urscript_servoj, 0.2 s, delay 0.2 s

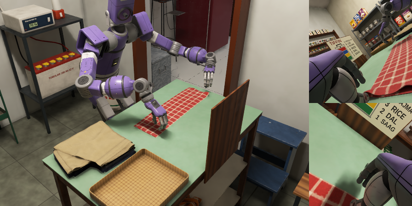R joints 93 50 -59 91 50 -68 38, 633 -257 858, 0 0 -100, 100 0 0, 36, tips 15 21 124, 21 73 126, 4 72 125, -12 73 122. L joints 62 48 -21 73 -58 61 102, 589 250 847, 31 -53 -79, -39 68 -62, 20, tips 15 -29 124, 21 -64 126, 4 -64 126, -12 -65 122. Torso joints 352. Base. Camera 1422 -1183 1766, -56 63 -54, 76 65 -2
servoj([1.6194, 0.8699, -1.0275, 1.5967, 0.8696, -1.1920, 0.6673]) # right
rq_move(159) # right
set_thumb([0.015, 0.021, 0.124]) # right
set_index([0.021, 0.073, 0.126]) # right
set_middle([0.004, 0.072, 0.125]) # right
set_ring([-0.012, 0.073, 0.122]) # right
servoj([1.0764, 0.8291, -0.3675, 1.2767, -1.0142, 1.0658, 1.7837]) # left
rq_move(201) # left
set_thumb([0.015, -0.029, 0.124]) # left
set_index([0.021, -0.064, 0.126]) # left
set_middle([0.004, -0.064, 0.126]) # left
set_ring([-0.012, -0.065, 0.122]) # left
set_torso([0.352])
set_base([0.000, 0.000, 0.0000])

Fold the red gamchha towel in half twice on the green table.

servoj([1.6334, 0.8796, -1.0225, 1.6140, 0.9230, -1.1850, 0.5903]) # right
rq_move(98) # right
set_thumb([0.015, 0.008, 0.124]) # right
set_index([0.021, 0.085, 0.126]) # right
set_middle([0.004, 0.086, 0.125]) # right
set_ring([-0.012, 0.086, 0.122]) # right
servoj([0.9923, 0.7699, -0.1674, 1.3746, -1.2208, 1.1242, 1.9360]) # left
set_index([0.021, -0.065, 0.125]) # left
